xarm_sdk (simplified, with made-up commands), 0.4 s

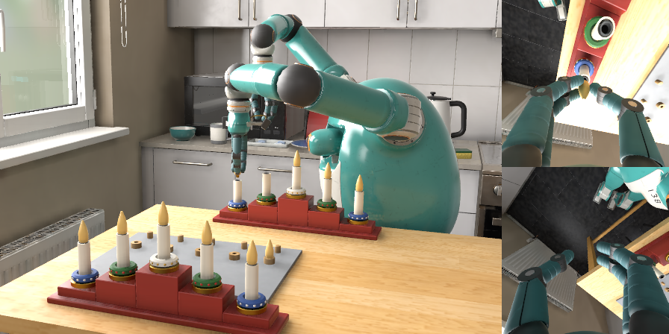R 299 -173 249, -1 -1 -100, -42 91 0, 34, tips 0 -26 146, 12 24 146, -12 25 147. L 407 90 144, 1 0 -100, 21 98 0, 8, tips 0 14 145, 12 -10 146, -12 -13 146. Base. Camera 611 1651 467, -15 -97 -20, -99 15 1
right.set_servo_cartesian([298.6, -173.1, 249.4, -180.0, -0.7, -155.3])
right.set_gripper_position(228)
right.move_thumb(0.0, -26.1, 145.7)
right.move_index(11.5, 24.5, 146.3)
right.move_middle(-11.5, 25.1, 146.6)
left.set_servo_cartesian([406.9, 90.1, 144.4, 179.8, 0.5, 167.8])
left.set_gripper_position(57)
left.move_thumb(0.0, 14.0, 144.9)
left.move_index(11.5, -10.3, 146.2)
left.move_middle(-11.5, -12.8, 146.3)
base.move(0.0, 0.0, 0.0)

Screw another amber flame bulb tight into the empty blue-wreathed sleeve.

right.set_servo_cartesian([298.6, -173.0, 249.4, -180.0, -0.7, -155.3])
right.move_thumb(0.0, -25.5, 145.6)
right.move_index(11.5, 24.6, 146.2)
right.move_middle(-11.5, 25.2, 146.5)
left.set_servo_cartesian([407.0, 90.1, 136.0, 179.8, 0.5, 167.8])
left.set_gripper_position(0)
left.move_thumb(0.0, 9.3, 143.6)
left.move_index(11.5, -6.9, 145.3)
left.move_middle(-11.5, -9.0, 145.1)
base.move(0.0, -0.1, 0.0)
